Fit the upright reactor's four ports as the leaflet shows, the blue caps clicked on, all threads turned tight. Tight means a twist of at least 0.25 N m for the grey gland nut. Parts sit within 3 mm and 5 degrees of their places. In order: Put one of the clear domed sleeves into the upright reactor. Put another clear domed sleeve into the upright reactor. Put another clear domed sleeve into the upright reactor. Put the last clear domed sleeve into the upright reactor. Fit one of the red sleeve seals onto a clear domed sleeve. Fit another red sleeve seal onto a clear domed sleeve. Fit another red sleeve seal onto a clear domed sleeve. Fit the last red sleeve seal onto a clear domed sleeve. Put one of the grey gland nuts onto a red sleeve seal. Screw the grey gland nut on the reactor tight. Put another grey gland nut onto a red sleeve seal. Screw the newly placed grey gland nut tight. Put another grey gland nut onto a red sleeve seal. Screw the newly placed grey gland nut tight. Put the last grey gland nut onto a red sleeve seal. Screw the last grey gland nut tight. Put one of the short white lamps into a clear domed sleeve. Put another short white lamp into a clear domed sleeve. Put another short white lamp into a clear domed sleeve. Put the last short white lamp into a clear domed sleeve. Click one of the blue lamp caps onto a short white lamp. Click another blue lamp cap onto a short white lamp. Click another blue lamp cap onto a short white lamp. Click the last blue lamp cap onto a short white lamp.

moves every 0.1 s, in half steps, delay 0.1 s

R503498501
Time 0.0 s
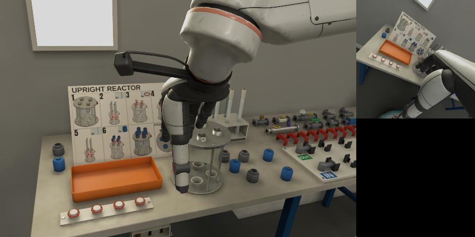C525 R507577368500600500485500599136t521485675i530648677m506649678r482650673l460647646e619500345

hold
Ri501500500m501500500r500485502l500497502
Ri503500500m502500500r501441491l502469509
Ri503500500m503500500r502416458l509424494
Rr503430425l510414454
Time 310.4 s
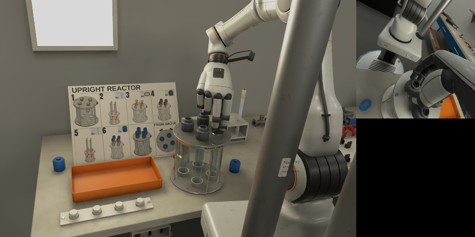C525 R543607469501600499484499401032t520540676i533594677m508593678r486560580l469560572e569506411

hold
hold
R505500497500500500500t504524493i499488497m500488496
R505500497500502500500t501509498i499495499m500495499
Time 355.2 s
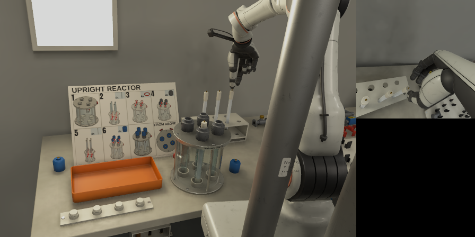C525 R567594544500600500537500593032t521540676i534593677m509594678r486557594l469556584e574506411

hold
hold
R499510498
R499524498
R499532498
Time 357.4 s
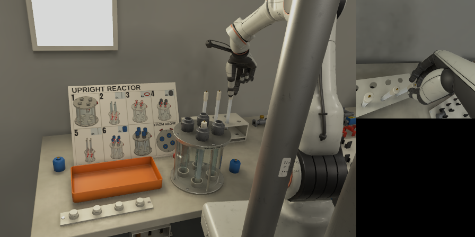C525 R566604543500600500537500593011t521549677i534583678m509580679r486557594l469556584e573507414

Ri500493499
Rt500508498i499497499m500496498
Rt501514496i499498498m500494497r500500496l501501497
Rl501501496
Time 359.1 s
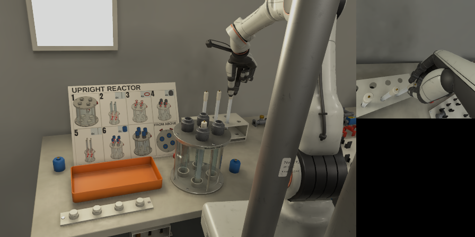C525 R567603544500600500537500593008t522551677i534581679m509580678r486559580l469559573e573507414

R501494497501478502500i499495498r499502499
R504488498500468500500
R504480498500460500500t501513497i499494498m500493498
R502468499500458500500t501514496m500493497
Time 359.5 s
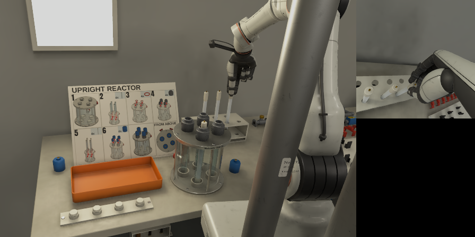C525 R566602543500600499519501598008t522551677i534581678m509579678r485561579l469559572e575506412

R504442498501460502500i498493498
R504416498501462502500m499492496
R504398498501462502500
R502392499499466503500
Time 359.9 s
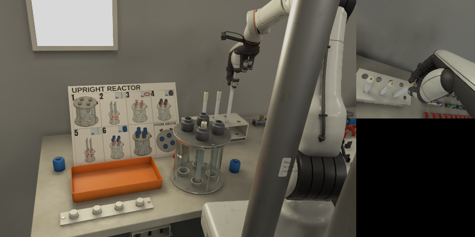C525 R567591543501600500492500600007t522552677i534580678m509579678r485561579l469559572e577505410

R498392496499480503500
R493400486
R476420461
R460440437500504500500
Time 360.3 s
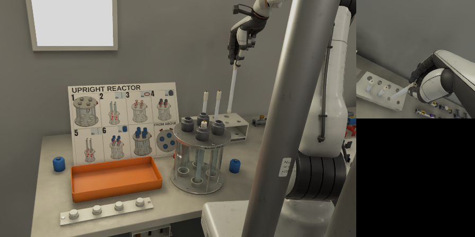C525 R565566541500600500476500597007t522552677i534581678m508579678r485561579l469559572e578504405

R450454422
R445458416
R445462416498502501500
R445464416498504501500
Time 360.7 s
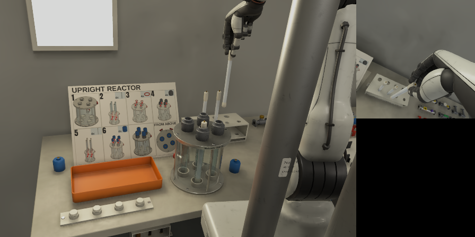C525 R556557527500600501478499598007t522552677i534581678m508579678r485561579l469559572e577501392

R444462414
R444462414497502499500
R445462416
R445462416498502501500
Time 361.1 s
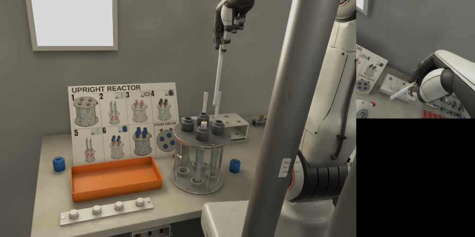C525 R543550508500600501480499598007t522552677i534581678m508579678r485561579l469559572e579500377

R445462416496504502500
R444460414
R443462417498502501500
R447468419498502501500
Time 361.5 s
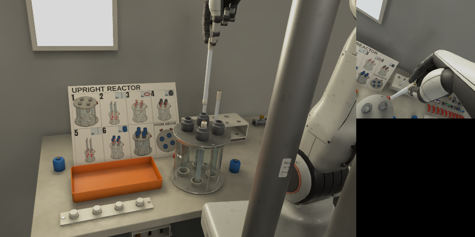C525 R530540487500600501483499599007t522552677i534581678m508579678r485561579l469559572e586502365

R453488427
R463510443496502500500
R476530465
R488536486
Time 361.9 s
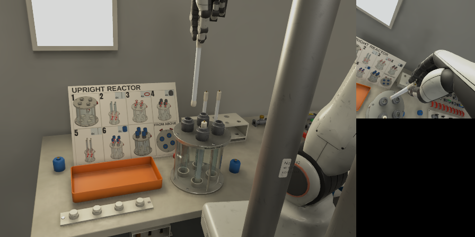C525 R520539473500600501485499599007t522552677i534581678m508579678r485561579l469559572e592503362

R498524496498500501500m500493497
Rt501513496m500494497
Rt501511497i499494498m500495498
Rt501510497
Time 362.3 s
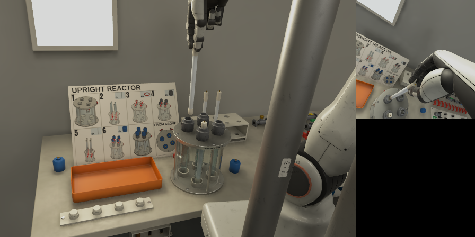C525 R519544472500600500485500599007t522552677i534581678m509579678r485561579l469559572e593503362

hold
hold
R501500502
hold
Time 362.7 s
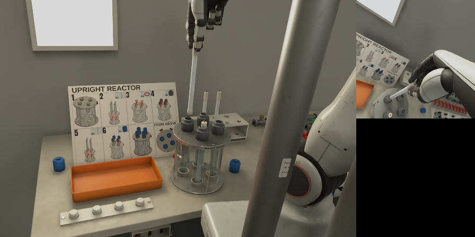C525 R519544472500600500485500599007t522551677i534580678m509579678r485561579l469559572e592503362

R503500501
hold
hold
R500500500
R498506496
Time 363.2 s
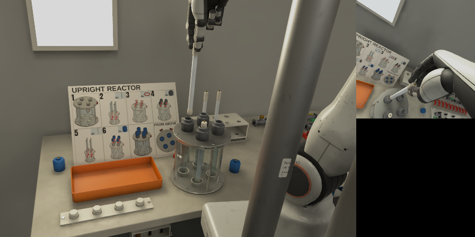C525 R519544472500600500485500599007t522551677i534580678m509579678r485561579l469559572e592503362

R495512494
R497510495
hold
hold
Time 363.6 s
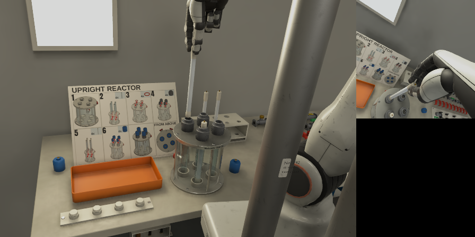C525 R518546471500600500485500599007t522551677i534580678m509579678r485561579l469559572e593503362

R503498501
hold
R503506501
R503514501
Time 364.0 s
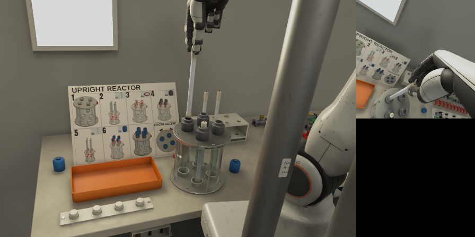C525 R518546471500600500485500599007t522551677i534580678m509579678r485561579l469559572e593503362

R503518501
R502518499
R502512499
hold
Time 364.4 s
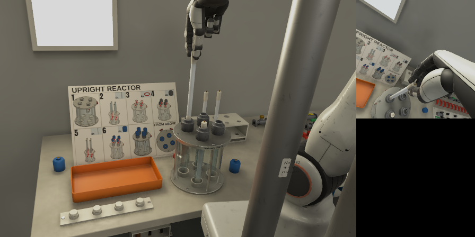C525 R519550471500600500485500599007t522551677i534580678m509579678r485561579l469559572e593503361

hold
R502522499
R501546497
R500566496
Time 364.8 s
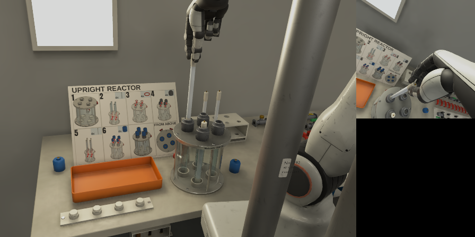C525 R519554471500600500485500599007t522551677i534580678m509579678r485561579l469559572e594504361

R500574496
R502580495
R502584495t502512496i498493497
R500588496t502514496m500494497
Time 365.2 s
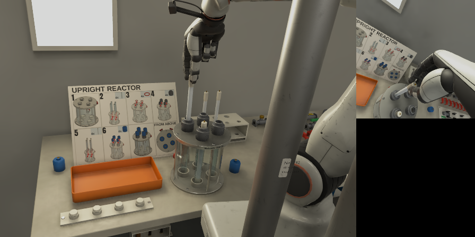C525 R518571470500600500485500599007t522551677i534580678m509579678r485561579l469559572e595504360

R501592497i498493497
R502590499
R502582499
R502562499
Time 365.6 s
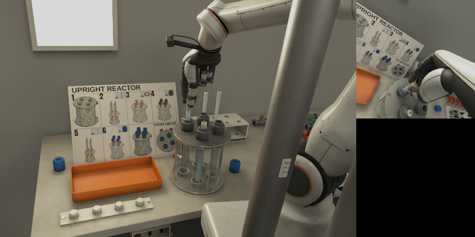C525 R518593470500600500485501599007t522552677i534581678m509579678r485561579l469559572e593503362

R502542499
R502530499
R500526500t501512497m500494498
R502516499t501513496
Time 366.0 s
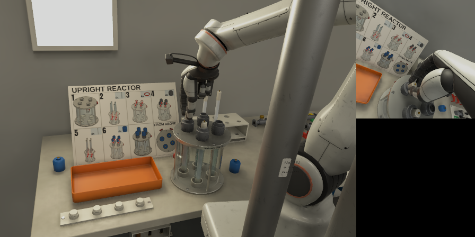C525 R518601470500600500485500599007t522552677i534581678m509579678r485561579l469559572e591503364

hold
R501504497
hold
Rt501510497i499494498m500496498
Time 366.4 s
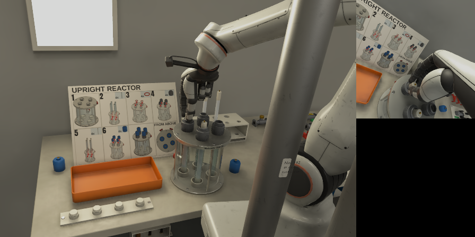C525 R518601470500600501485500599007t522552677i534581678m509579678r485561579l469559572e592503364

R501502497t500504499i500498499m500498499
R501500497498498501500t500499500i500501500m500501500
R502498499498496501500t500498500i500501500m500501500
Rt500498500i499502500m500502500
Rt500497500i499502500m500502500
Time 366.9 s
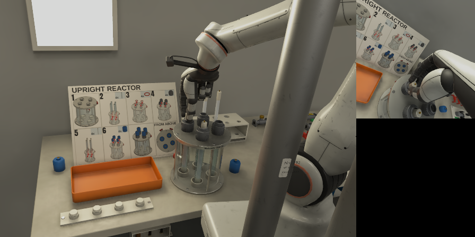C525 R518601470500600500484500599011t522550677i534583678m509581678r485561579l469559572e592503364

Rt500496500i499505500m500506500r500499502l500499502
Rm500506501
Rt500499499i500504499m500506500r500497508l501497507
Ri500499500m500503500r500498505l501499504
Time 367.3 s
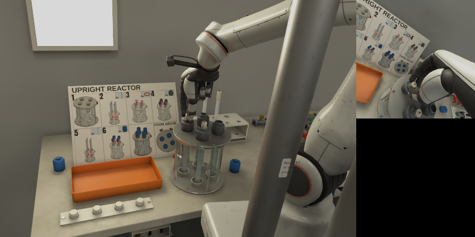C525 R518601470500600500484500599019t522546677i533587678m509586678r485560581l468558574e592503364

Rm500501500r501496506l501498507
Rm500498500r501497505l501499506
R500498500t500496500i500503500m500502500
R504482503t500493500i500507500m500506500r500500503
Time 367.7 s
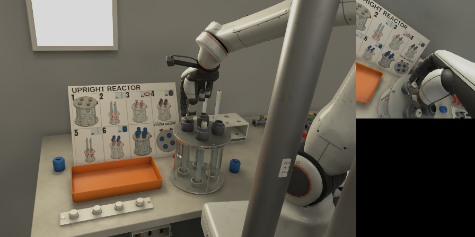C525 R518601470500600500484500599019t522547676i533586678m509587678r486555590l469555583e592503364

R507464510m500506500l501500501
R519460533m500503500r499501502
R531470558
R543480577r500501502
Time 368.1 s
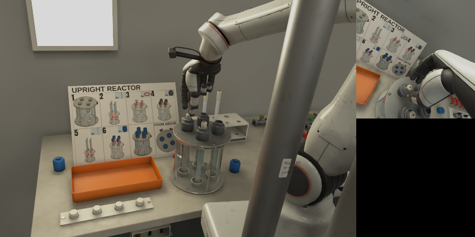C525 R520595473500600500483500599032t522540676i533593678m509593678r486556592l470555584e591503363

R547490586
R550494591502502499500r500501501
R549494590
R548492588
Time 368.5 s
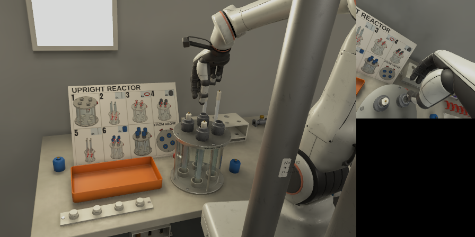C525 R530592494500600499484501599032t522540676i533593678m509593678r486557594l470555584e581500374

R549494590
R549494590
R549494590504502500500
R548494588
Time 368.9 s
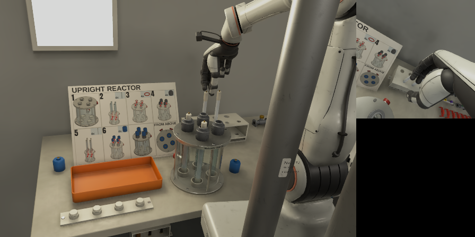C525 R541590514500600499484501599032t522540676i533593678m509593678r486557594l470555584e576501388

R547494586502502499500
R545496581502502499500
R540502572
R528516547
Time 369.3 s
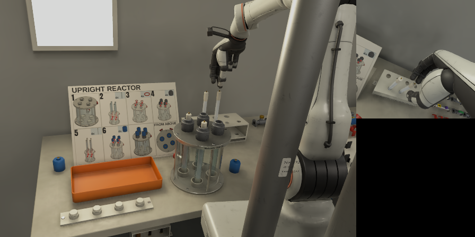C525 R551589533500600498485502599032t522540676i533593678m509593678r486557594l470555584e575504404

R513526522
R504520507
hold
R500500496502502499500
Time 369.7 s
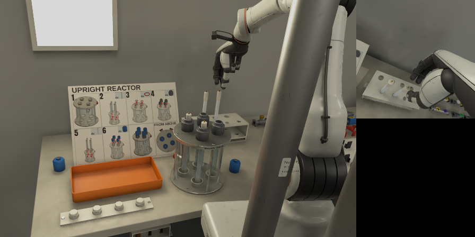C525 R553594539500600499485501599032t522540676i533593678m509593678r486557594l470555584e575505407

R500498496
hold
hold
hold
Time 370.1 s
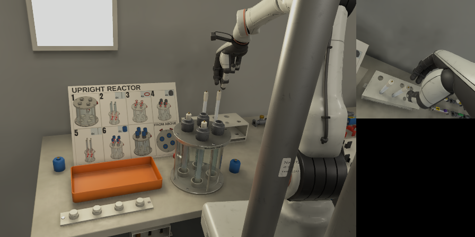C525 R553594539500600500486500599032t522540676i533593678m509593678r486557594l470555584e575504407

hold
R500498496
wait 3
R500510500
R500522500
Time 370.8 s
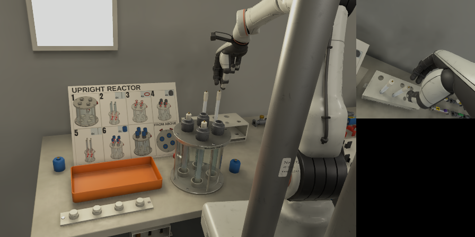C525 R553594538500600500486500599032t522540676i533593678m509593678r486557594l470555584e575504407

R499532498
R499532498
R499530498
R499522498
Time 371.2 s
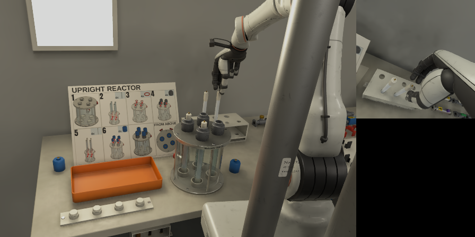C525 R553601539500600499486501599032t522540676i533593678m509593678r486557594l470555584e575505409

R501512497
hold
hold
Rt500501500i500497500m500497500
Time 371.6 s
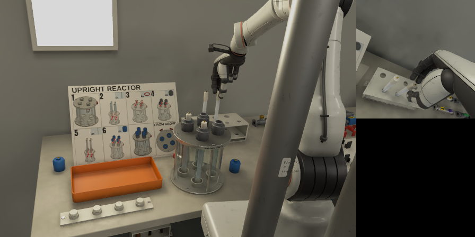C525 R553604539500600500486500599032t522540676i533593678m509593678r486557594l470555584e575505410

Rt500504500i500495500m500495500
Ri500495500m500495500
Ri500494500m500495500
Rt499503500i500495500m500495500
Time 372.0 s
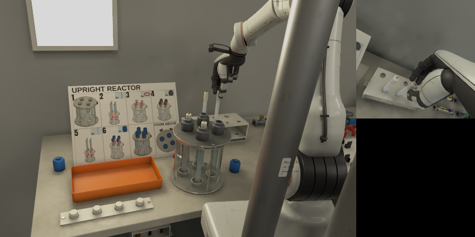C525 R553604539500600500486500599023t522543676i533588678m509587678r486557594l470555584e575505410

Ri500494500m500495500
Rt500503501i500494500m500495500
Rt500503501i500494500m500495500
Rt500504500i500494500m500495500
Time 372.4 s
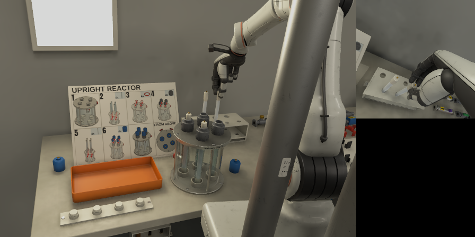C525 R553604539500600500486500599013t521546677i534580678m509581678r486557594l470555584e575505410

Rt500506500i500494500m500495500
Rt500503499i500498499m500499499
R501498497t501507498i499497498m500498498r500500499
Rt501512496i499496497m499496497r500500496l500500497
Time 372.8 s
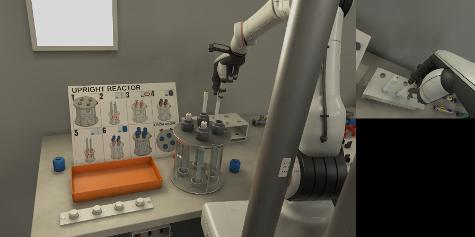C525 R553604538500600500486500599009t521548677i534578678m509579678r486557594l470555584e575505410

Rt501514496i498493498m499494498l501500496
Rm499494497r500500496l501501496
Rr500500496l501501496
Rm500494497r500500496
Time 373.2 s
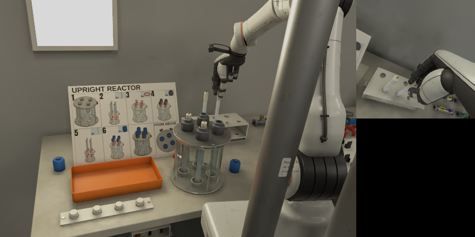C525 R553604538500600500486500599007t521549677i534577678m508579678r486557589l470556580e575505410

Rr500501496l500501497
Rr500501496l500501497
R501498497500498500500
R501494497500486500500r499501496l500501497
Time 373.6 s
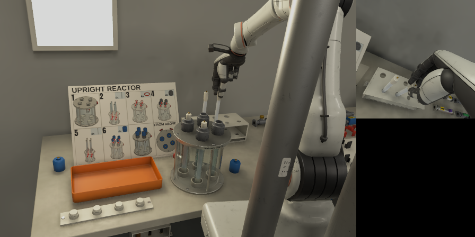C525 R553604538500600500486500599007t521549677i533577678m509579677r486557584l470558576e575505410

R502490499500474500500
R504484498500466500500
R504474498501464502500r500502498l500501498
R502448499501486502500
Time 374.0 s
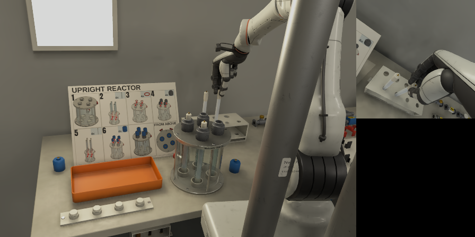C525 R553601539500600500462500593007t521549677i533577678m509579677r486559581l469559573e576506411

R502422499501514502500
R499404498500530500500r499502499
R501400497498536501500
R499404494500534500500
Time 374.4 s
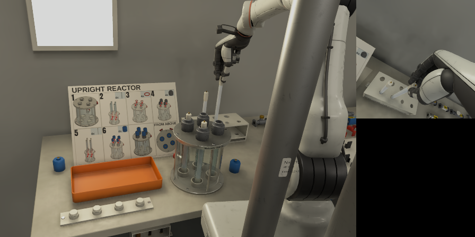C525 R553584538500600500476500597007t521549677i533577678m509579677r486561579l469559572e576504407

R500414487499528498500
R496432460499524498500
R494448434499524498500
R490454413499524498500
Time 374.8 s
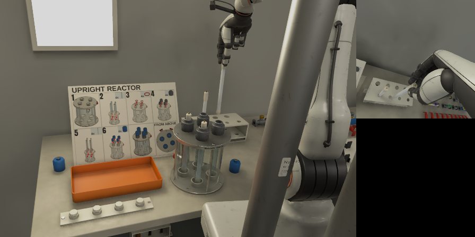C525 R552568533499600500498500600007t521549677i533577678m509579677r485561579l469559572e575502399

R490456409499524498500
R491458406497524499500
R490460404497524499500
R490458404497526499500
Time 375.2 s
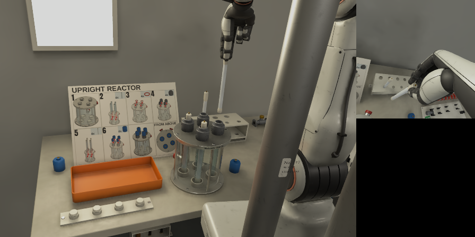C525 R550559513500600501517499599007t521549677i533577678m509579677r485561579l469559572e578500382

R490458404497526499500
R491458406496524500500
R489458407496524500500
R489458407495526498500
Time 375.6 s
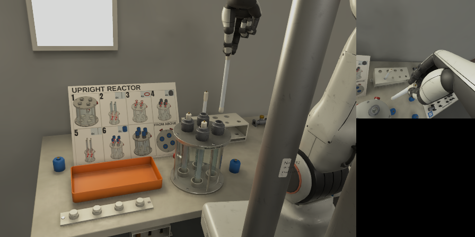C525 R548548490499600502538498592007t521549677i533577678m509579677r485561579l469559572e585502365

R489460407495526498500
R491466415496522500500
R494478429496520500500
R497502453493518499500
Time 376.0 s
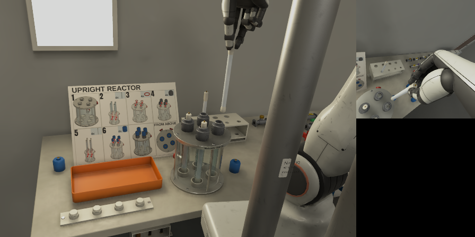C525 R546541473499600503553498585007t521549677i533577678m509579677r485561579l469559572e591503361

R496520475493514499500
R498520492
R501508497497502499500
hold
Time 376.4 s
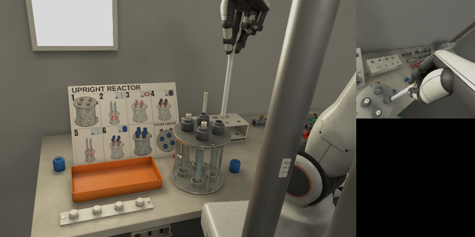C525 R545544468500600501560500580007t521549677i533577678m509579677r485561579l469559572e594504361

hold
hold
hold
R501500502
hold
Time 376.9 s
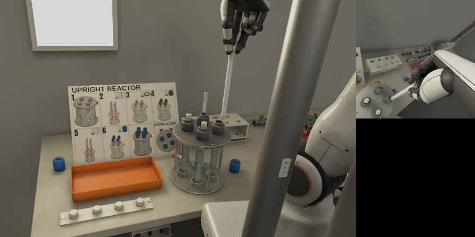C525 R545544468500600500560500580007t521549677i533577678m509579677r485561579l469559572e593504361

hold
hold
R496504502
R491508504
R487510506
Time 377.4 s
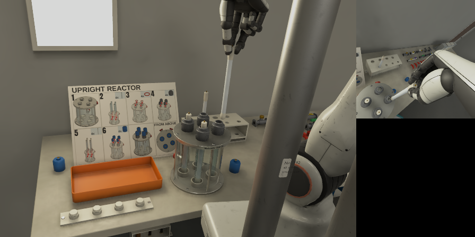C525 R544545469500600500560500580007t521549677i533577678m509579677r485561579l469559572e593503362

R489508505
hold
hold
hold
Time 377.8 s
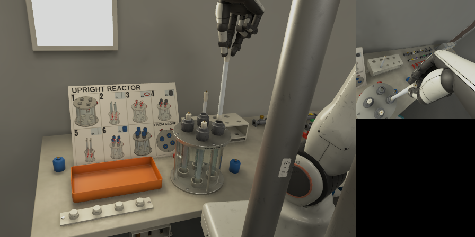C525 R543546470500600500560500580007t521549677i533577678m509579677r485561579l469559572e592503363

hold
R501506502
R501514502
R501520502
R502520499
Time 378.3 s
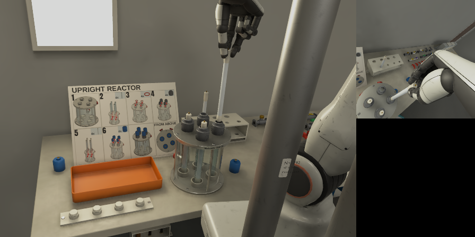C525 R542548470500600500560500580007t521549677i533577678m509579677r485561579l469559572e592503363

R502512499
hold
hold
hold
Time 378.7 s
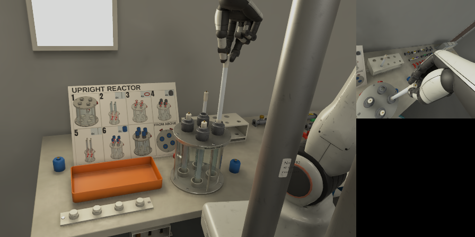C525 R543550470500600500560500580007t521549677i533577678m509579677r485561579l469559572e593503362

hold
R502520499
R501544497
R502564495t500512496i499493497m500495498
